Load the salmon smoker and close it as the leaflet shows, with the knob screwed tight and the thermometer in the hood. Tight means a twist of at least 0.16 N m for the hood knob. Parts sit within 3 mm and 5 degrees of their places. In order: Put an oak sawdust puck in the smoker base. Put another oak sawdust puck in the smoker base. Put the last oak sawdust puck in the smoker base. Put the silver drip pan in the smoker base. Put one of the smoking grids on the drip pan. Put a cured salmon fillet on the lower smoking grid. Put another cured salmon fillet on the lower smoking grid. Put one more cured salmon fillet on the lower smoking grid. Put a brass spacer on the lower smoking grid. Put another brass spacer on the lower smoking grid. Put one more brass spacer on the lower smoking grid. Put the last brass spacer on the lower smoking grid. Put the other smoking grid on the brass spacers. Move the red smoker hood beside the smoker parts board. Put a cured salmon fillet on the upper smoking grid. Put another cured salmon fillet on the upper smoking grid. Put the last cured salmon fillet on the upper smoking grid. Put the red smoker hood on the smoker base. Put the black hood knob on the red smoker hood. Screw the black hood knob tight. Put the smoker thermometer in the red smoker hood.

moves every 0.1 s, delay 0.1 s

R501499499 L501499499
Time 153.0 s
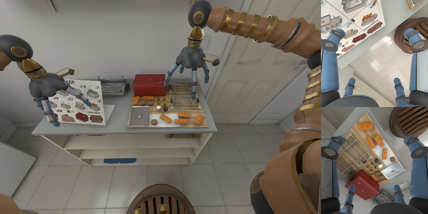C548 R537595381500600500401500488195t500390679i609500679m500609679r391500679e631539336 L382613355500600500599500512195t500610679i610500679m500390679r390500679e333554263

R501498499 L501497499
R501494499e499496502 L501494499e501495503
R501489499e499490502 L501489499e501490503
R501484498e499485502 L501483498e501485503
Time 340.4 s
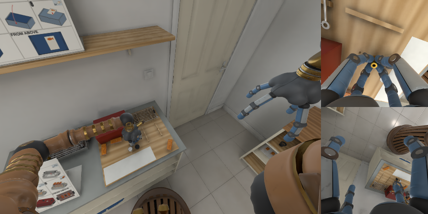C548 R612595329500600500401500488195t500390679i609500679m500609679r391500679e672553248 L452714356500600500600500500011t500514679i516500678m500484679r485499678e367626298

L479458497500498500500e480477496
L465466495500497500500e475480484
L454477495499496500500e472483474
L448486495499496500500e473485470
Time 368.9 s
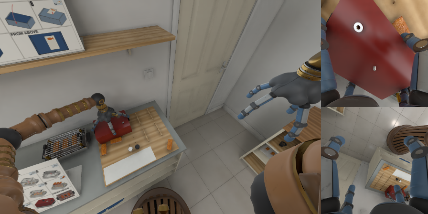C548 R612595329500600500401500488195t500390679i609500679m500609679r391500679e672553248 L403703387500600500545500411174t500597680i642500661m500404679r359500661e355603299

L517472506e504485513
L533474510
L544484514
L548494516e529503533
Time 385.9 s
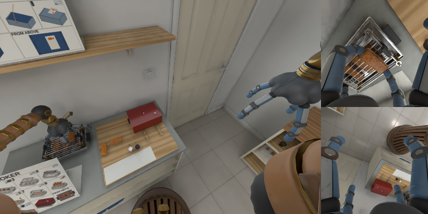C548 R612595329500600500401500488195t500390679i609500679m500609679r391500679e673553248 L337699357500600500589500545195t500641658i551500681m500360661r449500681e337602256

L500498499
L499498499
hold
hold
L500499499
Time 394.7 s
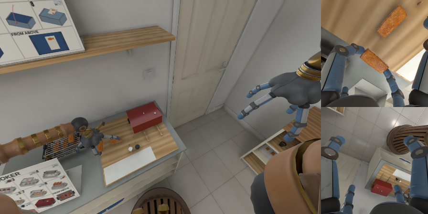C548 R612595329500600500401500488195t500390679i609500679m500609679r391500679e672553248 L391705342500600500595500532195t500641658i551500681m500360661r448500682e336595263

L453477504e493480485
L448486505500497500500e495486486
L447492505500497500500e496489488
L447493505500497500500e497491490
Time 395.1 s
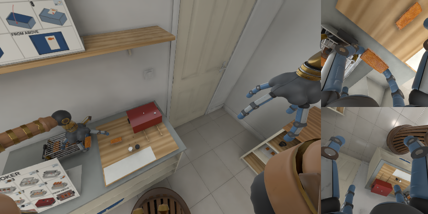C548 R612595329500600500401500488195t500390679i609500679m500609679r391500679e673553249 L369693345500600500593500537195t500641658i551500681m500360661r448500682e332585254

L448493505500497500500e498493493
L447493505500497501500e499495496
L447493504500497501500e499496497
L448494504500497501500e500499502
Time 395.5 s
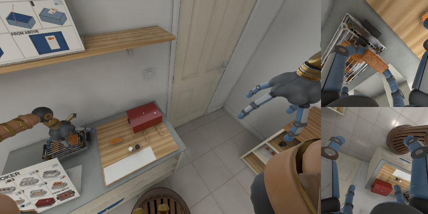C548 R612595329500600500401500488195t500390679i609500679m500609679r391500679e673553249 L348691348500600500592500540195t500641658i551500681m500360661r448500682e331583251

L451499505500497501500e501502504
L456504505500497501500e502505506
L472512502e502507508
L488516500501499501500
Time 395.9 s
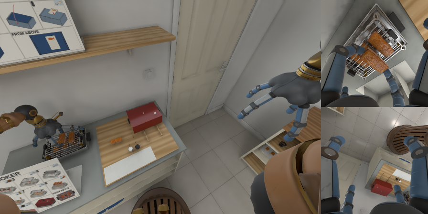C548 R612595329500600500401500488195t500390679i609500679m500609679r391500679e673553249 L326691350501600500590500544195t500641658i551500681m500360661r448500682e332584253

L498511499
L501503499
hold
hold
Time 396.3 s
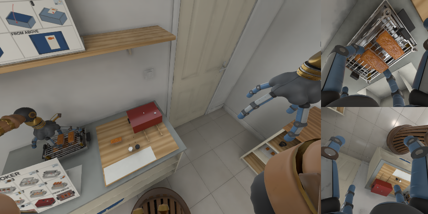C548 R612595329500600500401500488195t500390679i609500679m500609679r391500679e673553248 L323696350500600500589500545195t500641658i551500681m500360661r448500682e332586253

hold
hold
L501498499
L502498499
hold
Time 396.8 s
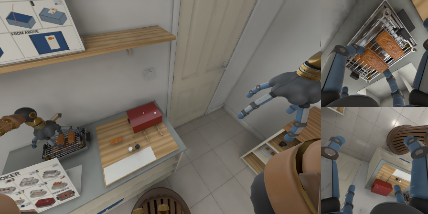C548 R612595329500600500401500488195t500390679i609500679m500609679r391500679e673553248 L323696350500600500589500545195t500641658i551500681m500360661r448500682e332586253

hold
hold
L500504499500501500500
L500508499
L500508499
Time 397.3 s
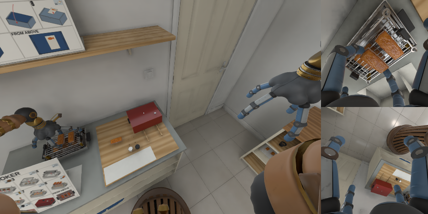C548 R612595329500600500401500488195t500390679i609500679m500609679r391500679e673553249 L323696350500600500590500544195t500641658i551500681m500360661r448500682e332587253

L500506499
hold
hold
Li506500500r494500500
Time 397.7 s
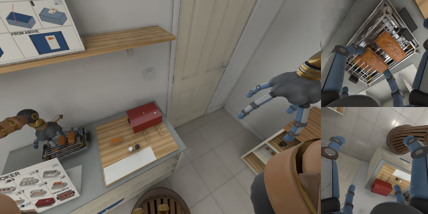C548 R612595329500600500401500488195t500390679i609500679m500609679r391500679e673553249 L323699350500600500590500544195t500641658i551500681m500360661r449500681e333589254

hold
Lr494500500
Li504500499r495500499
Li504500499
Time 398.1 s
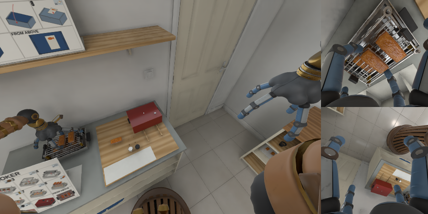C548 R612595329500600500401500488195t500390679i609500679m500609679r391500679e673553249 L323699350500600500590500544195t500641658i556500681m500360661r443500681e333589254

Lr497500499
Li503500499r499500499
Lr499500499
Li501500499r500500499
Li500500499r500500499
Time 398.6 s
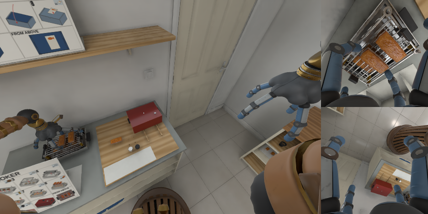C548 R612595329500600500401500488195t500390679i609500679m500609679r391500679e673553248 L323699350500600500590500544195t500641658i560500680m500360661r440500679e333589254

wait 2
L501488499
L504476499500502500500e497484500
L515475500500508500500
L528482502500513500500
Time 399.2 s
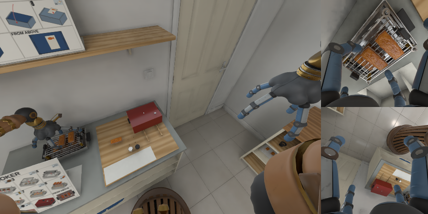C548 R612595329500600500401500488195t500390679i609500679m500609679r391500679e673553248 L324694350500600500590500543195t500641658i560500679m500360661r441500679e332585253

L535493503500516499500
L536502503499517499500e501498508
L536507503499518500500e502500512
L537506504500518500500e502501511
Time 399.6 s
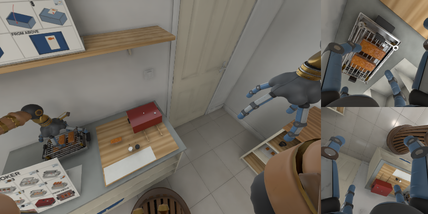C548 R612595329500600500401500488195t500390679i609500679m500609679r391500679e673553249 L337691352500600500598500521195t500641658i560500679m500360661r441500679e332582254

L537506503500518499500e503504513
L537506503500518499500e503504514
L538506503500518500500e503502514
L537506502500518500500e504504516
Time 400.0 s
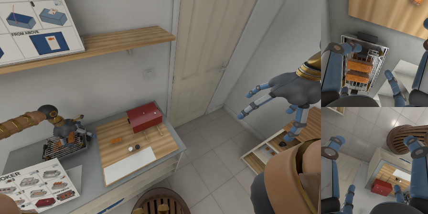C548 R612595329500600500401500488195t500390679i609500679m500609679r391500679e673553248 L354694353500600500600500492195t500641658i560500679m500360661r441500679e333583259

L536506503500518500500e505505518
L537506503500518499500e505504518
L537506503500518499500e506504520
L536506503500517500500e507504521
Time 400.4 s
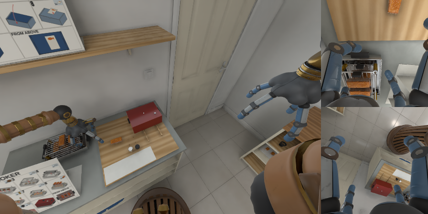C548 R612595329500600500401500488195t500390679i609500679m500609679r391500679e673553248 L372697355500600500592500461195t500641658i560500679m500360661r441500679e335585269

L537506503500518500500e508505522
L537506503500518499500e509506523
L537507503500517499500e509505523
L537506503500518500500e510504524
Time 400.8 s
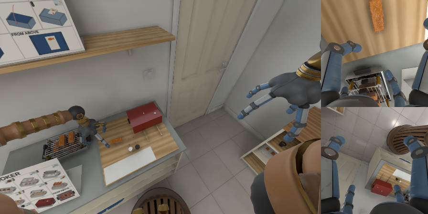C548 R612595329500600500401500488195t500390679i609500679m500609679r391500679e672553248 L387700357500600500580500440195t500641658i560500679m500360661r441500679e338586276

L536506503500518500500e512506525
L536506503500518500500e513505526
L535506503500517499500e513504525
L532506502501515499500e513505522
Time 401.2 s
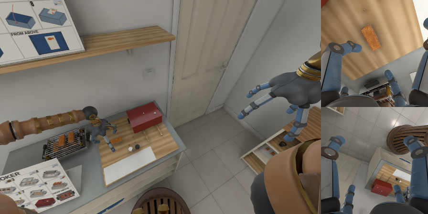C548 R612595329500600500401500488195t500390679i609500679m500609679r391500679e672553248 L403703358499600499560500420195t500641658i560500679m500360661r441500679e343588287

L523509501501511500500
L513512500500507500500
L505508500
L500502499
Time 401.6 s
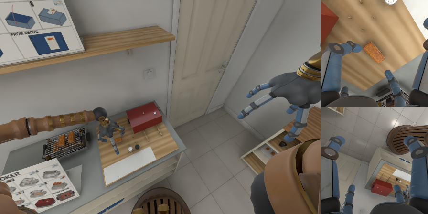C548 R612595329500600500401500488195t500390679i609500679m500609679r391500679e672553248 L414708359500600500544500410195t500641658i560500679m500360661r441500679e347591294

hold
hold
hold
hold
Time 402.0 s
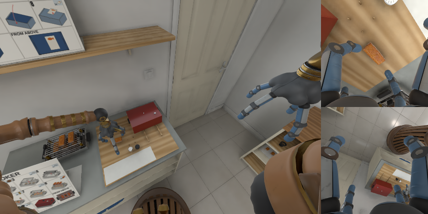C548 R612595329500600500401500488195t500390679i609500679m500609679r391500679e672553248 L414708360500600500544500410195t500641658i560500679m500360661r441500679e347591294

hold
L499500499
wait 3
L499507498
L499516498500499500500
L500520498
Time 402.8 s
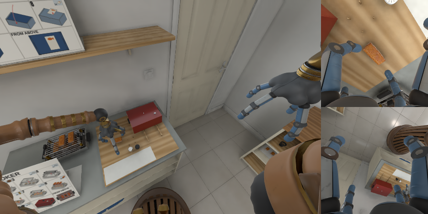C548 R612595329500600500401500488195t500390679i609500679m500609679r391500679e672553248 L414710359500600500544500410195t500641658i560500679m500360661r441500679e347592294

L500520499
L499516499e504509502
L499511499e503504503
L500505499
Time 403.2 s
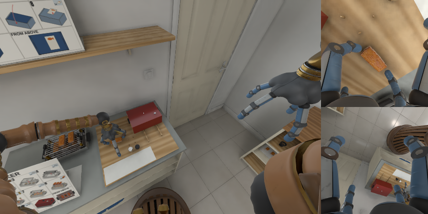C548 R612595329500600500401500488195t500390679i609500679m500609679r391500679e672553248 L414719359500600499545499411195t500641658i560500679m500360661r441500679e350598294

hold
hold
hold
Li496500501r504500501
hold
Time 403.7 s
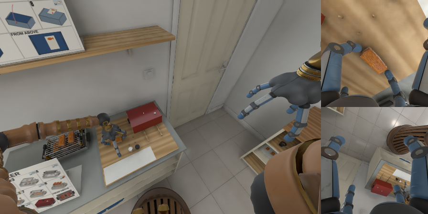C548 R612595329500600500401500488195t500390679i609500679m500609679r391500679e672553248 L414720359500600500545500411195t500641658i560500679m500360661r441500679e350598295

hold
Li496500501r504500501
Li496500501r504500501
Li496500501r504500501
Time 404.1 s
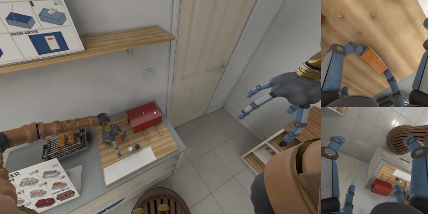C548 R612595329500600500401500488195t500390679i609500679m500609679r391500679e672553248 L414720359500600500545500411195t500641658i554500681m500360661r446500681e350598295

Li495500500r505500500
Li494500500r506500500
Li493500500r506500500
Li494500499r506500499
Lr506500499
hold
L499498499
